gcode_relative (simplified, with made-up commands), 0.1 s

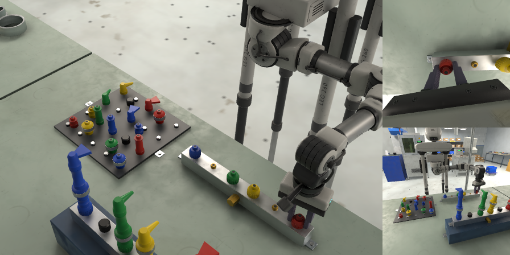R 594 370 53, -1 0 -100, 19 -98 0, 31. Base. Camera 1262 645 966, -54 -51 -67, -69 73 0

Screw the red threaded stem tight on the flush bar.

G91 G1 X0.1 Y0.0 Z0.0 A0.0 B0.6 C-0.1 S45.7
